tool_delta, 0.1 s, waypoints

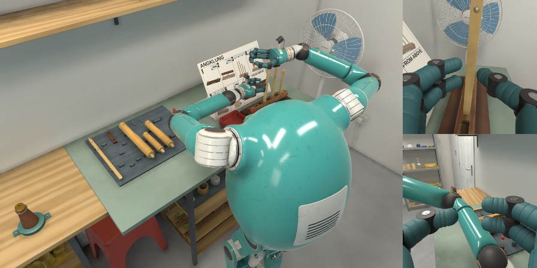R 193 567 1082, -94 -1 -34, -34 -1 94, 23, tips 0 -21 130, 12 20 130, -12 20 130. L 277 780 1255, 74 10 66, 67 -3 -75, 16, tips 0 16 145, 12 -17 146, -12 -17 147. Base. Camera 961, -1 66 75, 100 2 0

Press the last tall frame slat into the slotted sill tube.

R500500500500500501501i500500500m500500500 L474449374518466484503t500502501i500500500m500499500 B500500500
